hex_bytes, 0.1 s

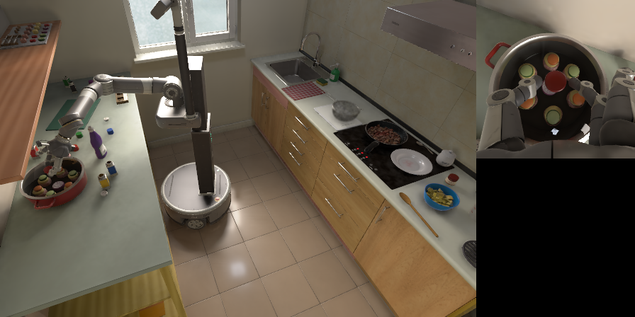R -941 984 973, -55 76 -35, -61 -7 79, 51, tips 0 -38 176, 30 114 166, 0 36 178, -30 122 159. Base. Camera 1122, 0 68 73, 100 0 0

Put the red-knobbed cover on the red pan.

80380479E800800800AA1800800800800800800800800800800800800800800800
